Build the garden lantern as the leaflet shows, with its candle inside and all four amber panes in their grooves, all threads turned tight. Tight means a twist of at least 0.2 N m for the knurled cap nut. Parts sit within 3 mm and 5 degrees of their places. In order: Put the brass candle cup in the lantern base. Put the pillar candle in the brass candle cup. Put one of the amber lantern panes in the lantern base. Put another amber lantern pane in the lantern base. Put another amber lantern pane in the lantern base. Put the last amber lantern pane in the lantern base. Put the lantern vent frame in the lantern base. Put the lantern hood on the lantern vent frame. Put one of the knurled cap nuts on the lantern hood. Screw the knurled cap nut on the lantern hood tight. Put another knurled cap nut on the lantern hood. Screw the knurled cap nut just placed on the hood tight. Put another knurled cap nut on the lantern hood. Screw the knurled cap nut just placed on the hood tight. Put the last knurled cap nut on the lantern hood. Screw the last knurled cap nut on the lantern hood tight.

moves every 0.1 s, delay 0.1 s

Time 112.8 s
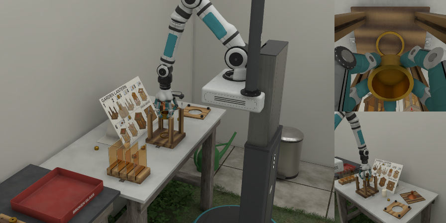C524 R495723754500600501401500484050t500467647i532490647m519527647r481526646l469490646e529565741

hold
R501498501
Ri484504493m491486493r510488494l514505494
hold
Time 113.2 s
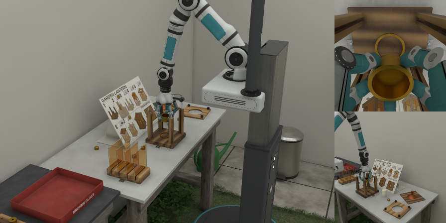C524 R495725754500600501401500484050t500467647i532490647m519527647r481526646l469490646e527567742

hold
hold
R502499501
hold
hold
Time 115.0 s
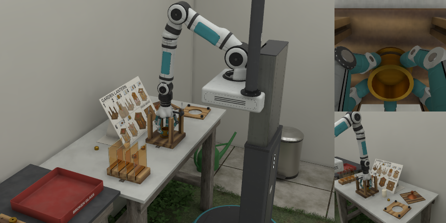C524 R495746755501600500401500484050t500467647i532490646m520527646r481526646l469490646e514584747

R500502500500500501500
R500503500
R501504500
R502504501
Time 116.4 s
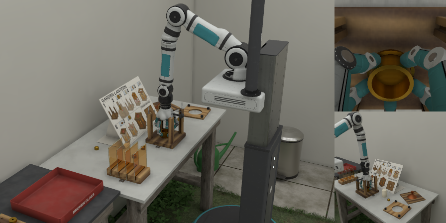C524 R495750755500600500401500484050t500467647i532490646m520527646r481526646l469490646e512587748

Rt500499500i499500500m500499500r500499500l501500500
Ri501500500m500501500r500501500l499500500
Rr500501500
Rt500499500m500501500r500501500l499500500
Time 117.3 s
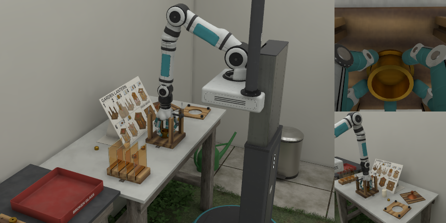C524 R495750755500600500401500484061t500461647i537488647m523531647r478531647l464489647e512587748

R501494501i501500500r499501500l499499500
R501481501t500499500m501501500
R502467500
R502455500
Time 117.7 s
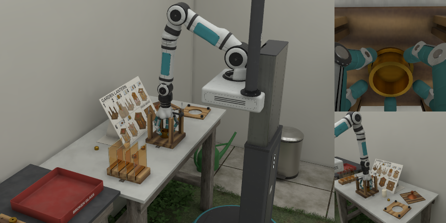C524 R495746755500600500401500484065t500459647i539487647m524533647r476533647l462487647e514584747

R501448500
R501445501
R501444501
R501444502
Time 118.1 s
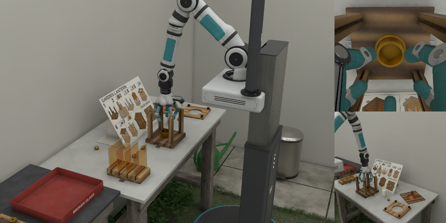C524 R495725755500600500401500484067t500459647i539488647m525534647r476533647l461487647e527566742

R503448509
R505458525500501500500
R507470541500502500500
R508483551
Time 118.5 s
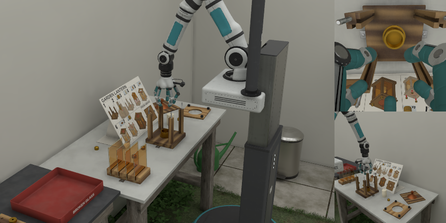C524 R496703759499600500401499485067t500459647i539488647m525534647r476533647l461487647e544553738

R508494554500502499500
R509501555
R509507554500501500500
R509516551501502500500
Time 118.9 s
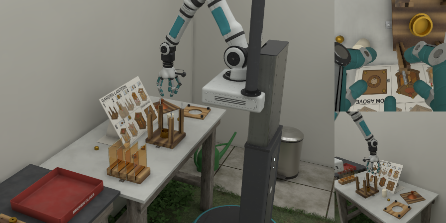C524 R499699782500600500401500488067t500459647i539488647m525534647r476533647l461487647e548554746

R507527545
R506538534501501500500
R504546522
R502550509
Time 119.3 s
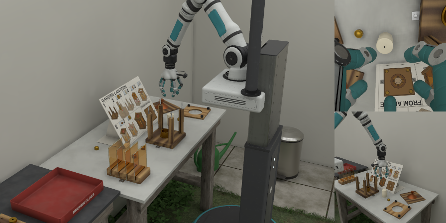C524 R502710801500600499401500490067t500459647i539488647m525534647r476533647l461487647e543564761

R501548501
R501540499
R501527499
R501512499
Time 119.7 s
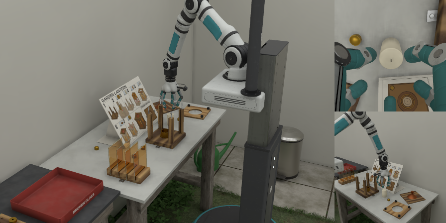C524 R502731804500600500401500490067t500459647i539488647m525534647r476533647l461487647e535577770

hold
hold
hold
hold
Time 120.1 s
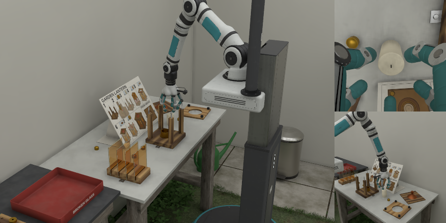C524 R502734804500600500401500490067t500459647i539488647m525534647r476533647l461487647e534579771

hold
hold
R501499499
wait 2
R500509500t500503500i498500500m499498500r501499500l501501500
R500518500t500503499i497500499m498498499r502498499l502501499
R501524499t500507498i492502498m495493498r505493498l508503498
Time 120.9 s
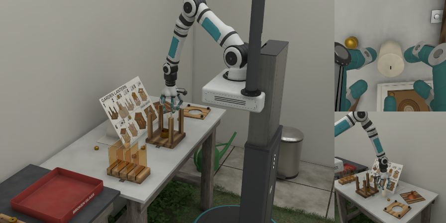C524 R502736803500600500401500490065t500460647i539488647m524533647r476533647l462487647e533580772

R501524499t500502500i499500500m499499500r501499500l501500500
R501521499500500500500i500500501m500499500r500500501l500500501
R501515499m501501501
R501508500t500499500
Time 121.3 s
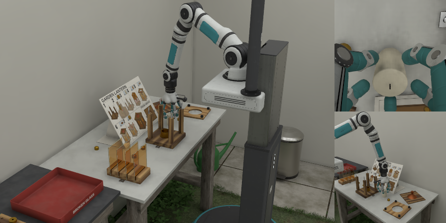C524 R502746803500600500401500490059t500463647i536488647m522530646r478531647l464488647e530589775

hold
hold
hold
R501499500500499500500t500504500i496502500m498497500r503496500l504501500
Rt500508500i492503500m496494500r505493500l508503500
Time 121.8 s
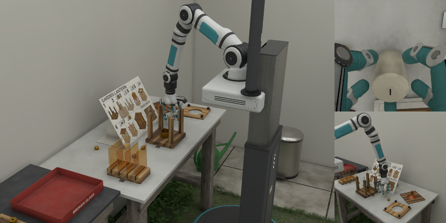C524 R502748803500600500401500490060t500462647i537488647m522531647r477531647l464488647e529590776

Rt500511500i490504500m494492500r506491500l510503500
R501499499500501500500t500511500i489504500m493491500r507490500l511504500
Rt500506500i494502500m496496500r504495500l506502500
Rt500500499i498500499m499499499r501499499l506502499
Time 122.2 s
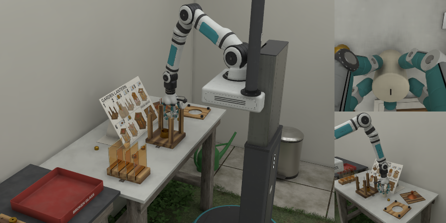C524 R502748803500600500401500489042t500472647i528491647m517524647r483523648l472491647e529590776

Rt500505497i493502497m496494497r505494496l507502497
Rt500510495i487504494m492489494r509488493l512504494
R500497500t500513494i482506491m489485492r511485491l516505491
R500485500r510485492l515505492
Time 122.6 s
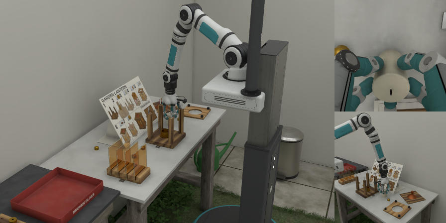C524 R502748803500600500401500490039t500473646i527492647m517523647r484522647l475492647e529590776

R501470500t500512495
R501457500
R501449499i484505492
R500445498
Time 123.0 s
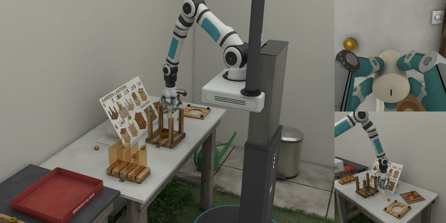C524 R502734803500600500401500490038t500474646i526492647m517522647r484522647l475492647e532581772

R500445494
R499448485
R497451477500499500500
R496454469
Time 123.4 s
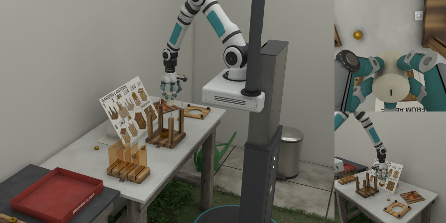C524 R501711799500600500401500490038t500474646i526492647m517522647r484522647l475492647e541565761

R495458464499499500500
R495465459499498500500
R494473455
R494488451499498500500
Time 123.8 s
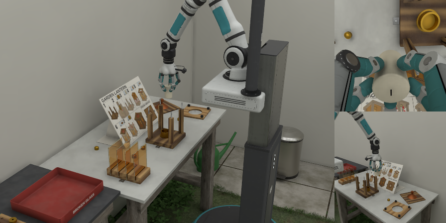C524 R499694782500600501401500487038t500474646i526492647m517522647r484522647l475492647e550553746

R493504450499498500500
R494522455499498500500
R496536462
R497545471499499500500
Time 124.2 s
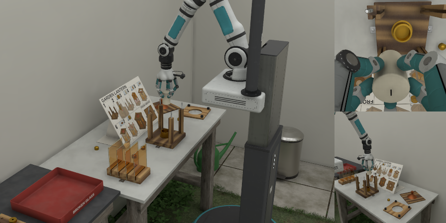C524 R496699762500600500401500485038t500474646i526492647m517522647r484522647l475492647e549551737

R498548479
R499550489
R501549497
R502541500
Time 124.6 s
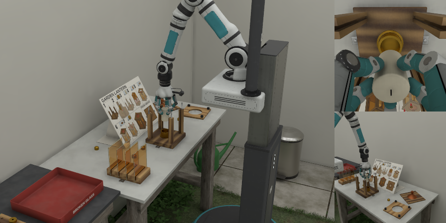C524 R495720754501600500401501484038t500474646i526492647m517522647r484522647l475492647e533561740

R502530500
R502516500
Ri484506492l515504493
hold
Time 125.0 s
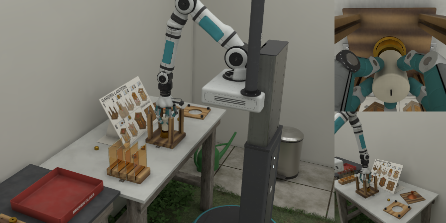C524 R495731754500600500401500484038t500474646i526492647m517522647r484522647l475492647e523571744

hold
hold
hold
R501499501
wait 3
R501500501
R502503501
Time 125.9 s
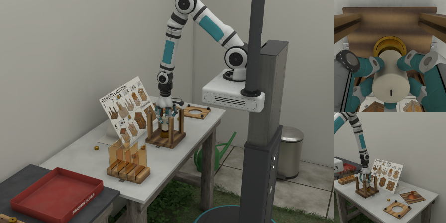C524 R495731754500600500401500484038t500474646i526492647m517522647r484522647l475492647e523571744

R502504500501500500500
R502505500
R501505500
R501505501
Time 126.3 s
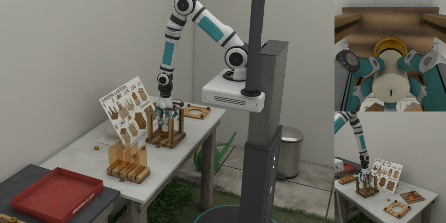C524 R495733755500600501401500484038t500474646i526492647m517522647r484522647l475492647e522573744

R502504501
R502504500
R501504500
R501505500
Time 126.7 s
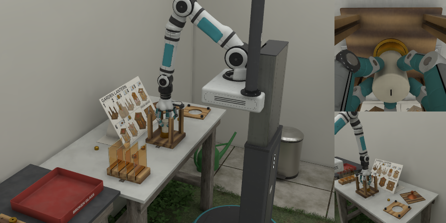C524 R495736755500600500401500484038t500474646i526492647m517522647r484522647l475492647e520575745

R501505501
R501505501
R501504500
R501504500
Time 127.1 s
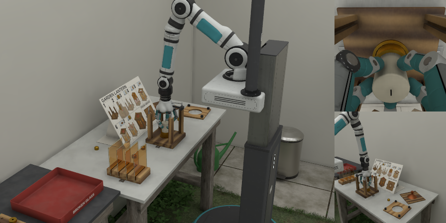C524 R495738755500600500401500484038t500474646i526492647m517522647r484522647l475492647e518577745

R501505500
R502505500
R502503500
R501499500
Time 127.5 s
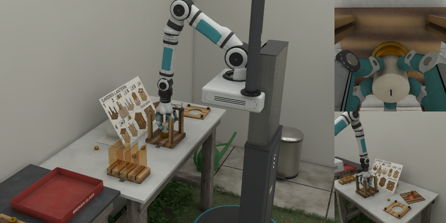C524 R495741755500600500401500484038t500474646i526492647m516522647r484522647l475492647e517579746

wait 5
Rt500510496i485506493m491486492r509487493
Rt500505498i492503497m495493497r505494497l507502497
R501500501500501500500t500500499i499500500m500500501r500500501l500500501
Rt500499500i501500500m500501500r500501500l499500500
Rm500501500r500501500
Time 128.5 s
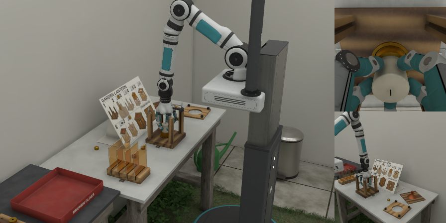C524 R495741755500600500401500485040t500473647i527492647m517523647r483522647l474491647e517579746

Rt500499500i501500499m500501499r500501499l499500499
Ri501500499m501501499r499501499
Rt500495500i505498500m503504500r496504500l494498500
Rt500494500i506498500m504505500r496505500l494498500
Ri505498500m503504500r497504500
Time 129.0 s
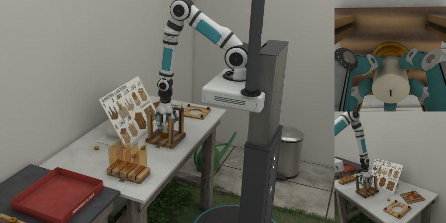C524 R495741755500600500401500485047t500469647i530491647m519526647r481526647l470490647e517579746

Ri502499500m501501500
R502493500
R502483500
R502472500
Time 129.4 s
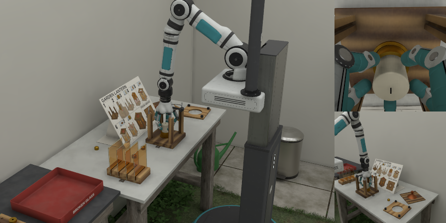C524 R495739755500600501401500485054t500465647i534489647m521528647r479528647l467489647e518578746

R501463501
R501458501
R501456501
R502456500
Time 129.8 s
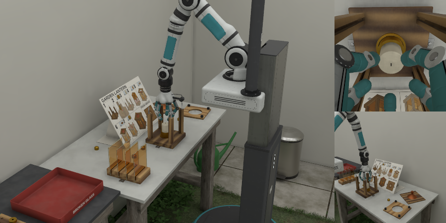C524 R495723755500600501401500485054t500465647i533489647m520528647r479528647l467489647e527566742

R501457500
R501461500
R501467501
R501478501
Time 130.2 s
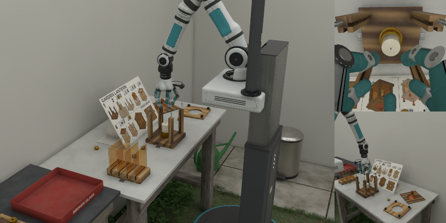C524 R495705755500600501401500485054t500465647i533489647m520528647r479528647l467489647e541555736

R501490501
hold
hold
R502499500
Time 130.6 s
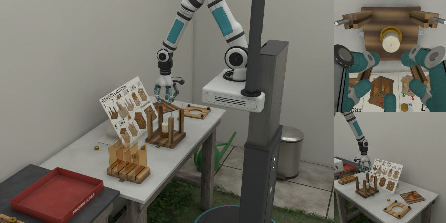C524 R495701755500600501401500485054t500465647i533489647m520528647r479528647l467489647e545552735

Rt500497501i504499501m502502501r499502501l496499501
Rt500484504i518494503m509513504r491513504l482494503
Rt500467505i545485502m520528504r480528504l455485502
Rt500457501i563479490m525535501r473537500l437479490
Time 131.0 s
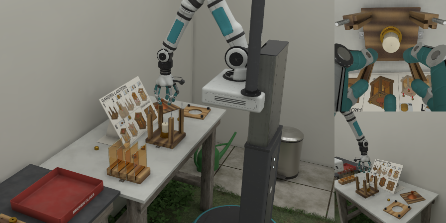C524 R495701755500600501401500485070t500456649i543486649m525534649r475535649l458486649e545552735

Rt500462497i556482484m524533496r477531497l443482484
Rt500476495r485521495l465489484
Rt500487496i517495489m508511496l484495490
Ri510497493l490497491
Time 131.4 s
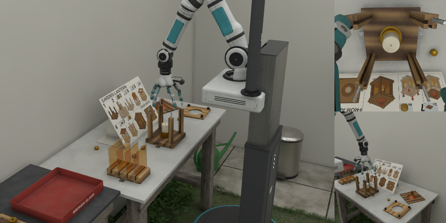C524 R495701755500600501401500485158t500413648i603467637m551570648r449570648l396466637e545552735

Rt500498499i507497494
Ri505498496
R501493498t500507500m498497500r502497500l497499498
R499482495500501501500t500511500m496494500r504495500
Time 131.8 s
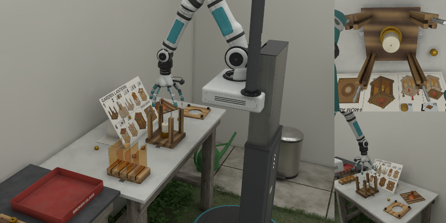C524 R495701755500600500401501485158t500410646i612463630m553572647r447573647l388464630e545552735

R496478484500503501500t500512500m494492500r506492500
R492483469500506500500t500510500m494492500r506492500
R488493457499508500500t500507500m494492500r506491500
R486501453499508500500t500505500m494491500r506491500
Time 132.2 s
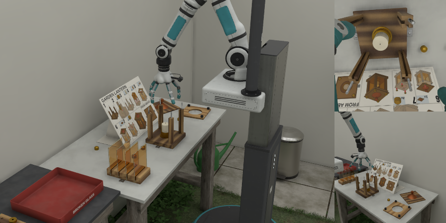C524 R492694745500600501400500491139t500424647i613463629m546563647r454563647l387463629e551549729

R486505452499508500500t500505500m493491500r506491500
R486506451499509500500t500505500m493491500r506491500
R487507451499509500500t500506500m493491500r507491500
R487507451499509501500t500507500m493491500r507491500
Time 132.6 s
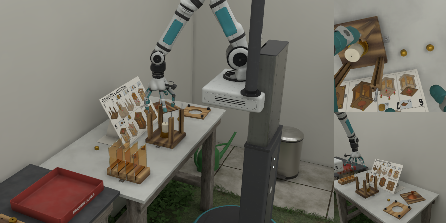C524 R486696723500600501400500504117t500430647i613463629m538553647r461553647l387464629e546550722

R486506451499509501500t500508500m493491500r507491500
R486506451499509500500t500508500m493490500r507491500
R486506452499509500500t500508500m493490500r507491500
R486506452499509501500t500508500m493490500r507491500
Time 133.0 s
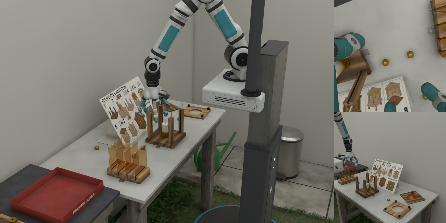C524 R479699702500600501402500518093t500440647i613463629m530542647r469542647l387464629e540554713

R486506451499508501500t500509500m493490500r507490500
R487507451499508500500t500510500m493490500r507490500
R487506452499509500500t500510500m493490500r507490500
R486506452499509501500t500511500m493490500r507490500
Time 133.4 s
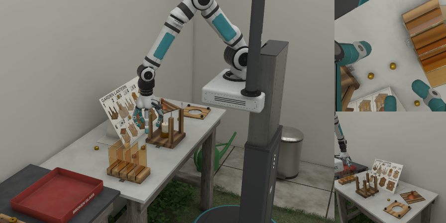C524 R473702681500600501405500531068t500451647i613463629m522530647r477531647l387464629e534559703

R487508453499508501500t500511500m493490500r507490500
R488511456499508500500t500511500m493490500r507490500
R490515466499506500500t500511500m493490499r507490499
R495519480499504500500t500511500m496495499r504494499
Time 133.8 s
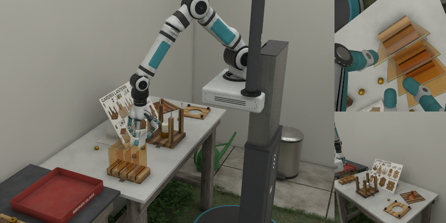C524 R467707661500600501409500542041t500464647i613463629m514519647r485520648l387464629e529567692

R499517492t500512500m497496499r504495499
R501508498t500512500
Rt500503499r501499499
Rt500503498i499500501m497496498r503495498l501500501
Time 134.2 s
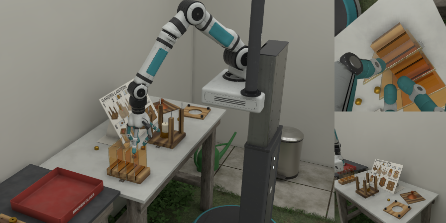C524 R466712657500600500410500545022t500478647i613463629m510514646r490514646l387464629e525572688

Rt500502500i500500499m500499500r500499500l500499500
R501505501t500504501r500500501l500500499
R500517503t500503501i501500499m501501501
R500525503t500501499m499499500r501499500l499500499
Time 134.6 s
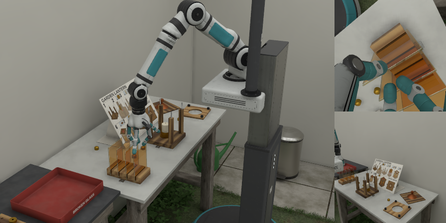C524 R466714657500600500410500544018t500481647i610464632m510513646r490513646l389464630e524573688

R501525502t500502499i502499498m500501500r500501500
R502517501500500501500t500501500i504499497m500501500l498499498
Rl496499496
Ri502499498l497499497
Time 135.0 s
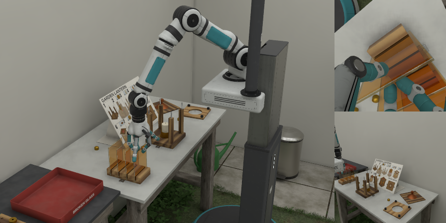C524 R465724658500600500410500545018t500483646i611464631m510513646r490514646l390464632e520579686

hold
R501499500l497499497
Rt500503500m499498500r502497500l498499498
Rt500505500m498496500r502496500
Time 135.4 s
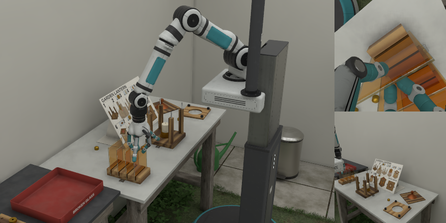C524 R465723658500600500410500545018t500483647i613463629m510514646r490514646l389464631e520579686

Rt500505500r503496500
R501499501t500505500m497496500r503496500
Rt500505500m497496500r503496500l499500499
Rt500505500m497496500r503496500
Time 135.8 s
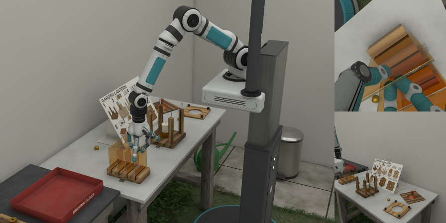C524 R465724658500600500410500544008t500489647i613463629m508510647r493510647l388463630e520579686

Rt500505500m496496500r504495501
Rt500501499m497497500
Rt500507496i499501501m495495496r505494495l499500499
Rt500513491i496502504m492490491r508490490l502501502
